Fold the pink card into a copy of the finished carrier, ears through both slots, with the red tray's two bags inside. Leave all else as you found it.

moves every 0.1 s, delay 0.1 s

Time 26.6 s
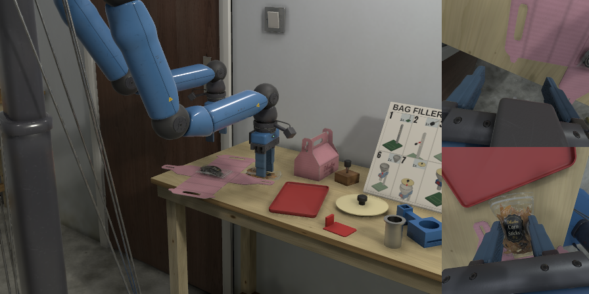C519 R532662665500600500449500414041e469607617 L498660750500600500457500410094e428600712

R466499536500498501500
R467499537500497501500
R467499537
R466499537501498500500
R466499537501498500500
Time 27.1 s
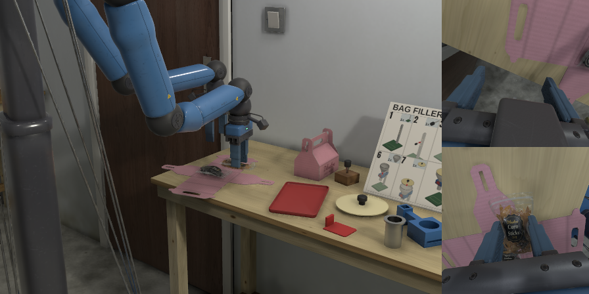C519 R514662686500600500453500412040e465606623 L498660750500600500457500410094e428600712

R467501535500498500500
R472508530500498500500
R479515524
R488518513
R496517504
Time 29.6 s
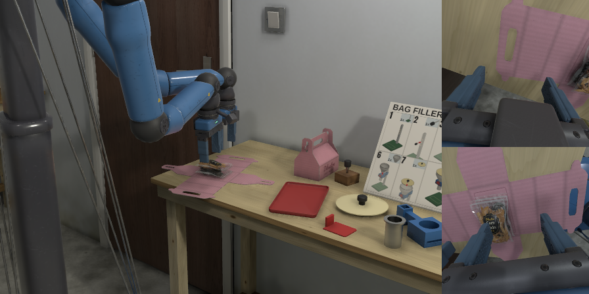C519 R493658689503600507457508410077e456609618 L507666743498600498457497410094e435596712

R486504453505500497500 L506519495
R488516461504500498500 L501518498
R491530471503500499500 L500514500
R495535484502500499500 L500510501
R498533495 L500507500
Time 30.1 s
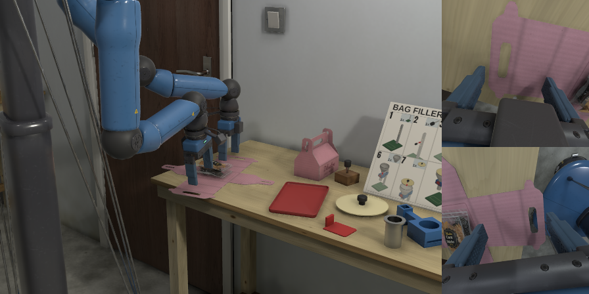C519 R486667669507599516457517411094e442611592 L509675740498600497457496410094e440593712

R500524500 L500506500
R500515500 L500506500
R500507500
L500501500
hold
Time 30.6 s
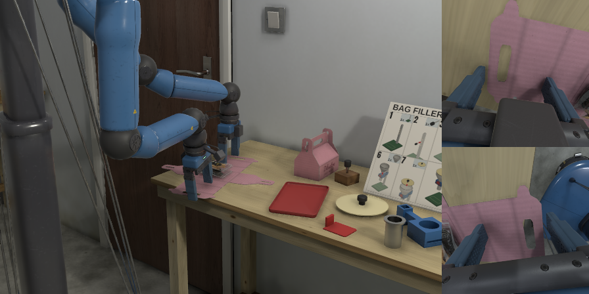C519 R486677668508598516457518411094e441611590 L509678740499600497457497410093e440592713

hold
L500502500
hold
L500503500
hold
hold
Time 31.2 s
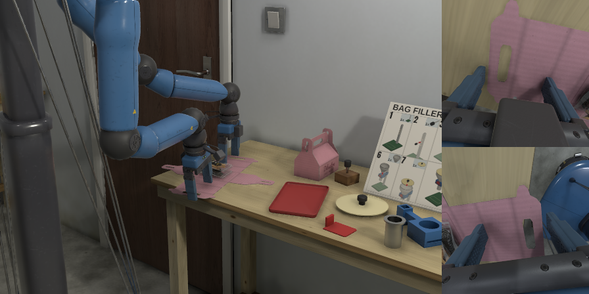C519 R486677668508598516457518411094e441611590 L509678741499600498457497410093e441592713

R501502501 L500502499
R502502503 L499501498
R502501505 L498501496
R502500505 L497501494
R501500503
hold
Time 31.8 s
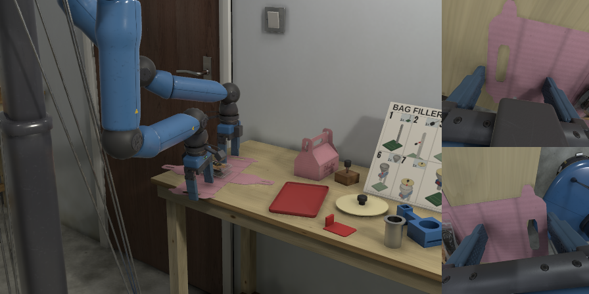C519 R487677670508598516457518411094e442611592 L509678740499600498457498410094e439593712

R501499502
hold
hold
R501496502 L499498498
R501493502 L499494498
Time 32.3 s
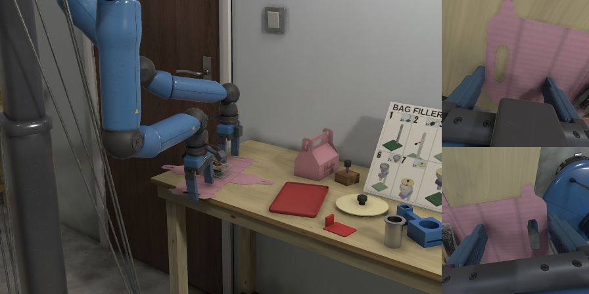C519 R487678670507599515457517411094e442611592 L508678739499600498457498410094e439593712

R501489502 L499490498
R501489502 L498490497
R500495500 L499497499
R499503499 L500505501
R499509499 L500509502
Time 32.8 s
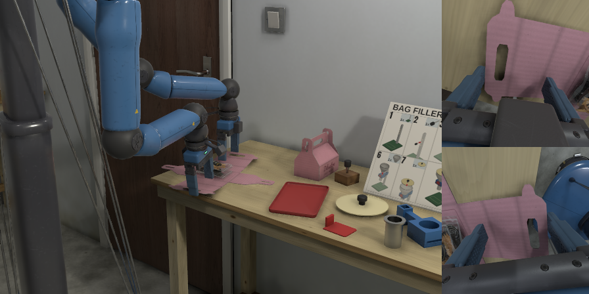C519 R487674670507599515457517411094e442611592 L508674739499600497457497410094e438594711

R500511499 L501509501
R500507501 L500506499
R501501502 L499501498
R501498502 L498499497
R501495502 L499495498
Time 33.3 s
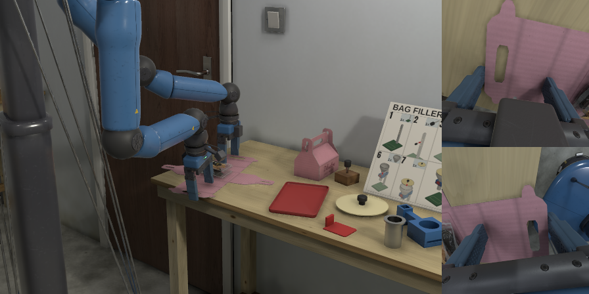C519 R487678670508598516457518411094e442611592 L509678739499600497457497410094e440593712

R502487504 L499487497
R502479505 L497480495
R503473507 L496475492
R504471510 L495472490
R506469513 L494470487
